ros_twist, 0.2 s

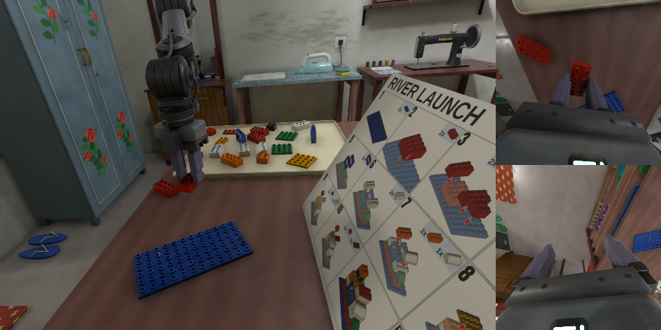R 280 -146 213, 0 0 -100, 0 100 0, 94. L 264 214 73, -1 0 -100, 66 75 0, 30. Base. Camera 809 172 351, -85 28 -45, 35 93 -9

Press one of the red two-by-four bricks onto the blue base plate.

right_twist: {linear: {x: 0.000, y: 0.000, z: 0.000}, angular: {x: 0.00, y: 0.00, z: 0.00}}
right_gripper: {position: 0.094}
left_twist: {linear: {x: 0.133, y: -0.050, z: -0.015}, angular: {x: 0.02, y: 0.00, z: -0.70}}
left_gripper: {position: 0.019}
cmd_vel: {linear: {x: 0.000, y: 0.000}, angular: {z: 0.00}}
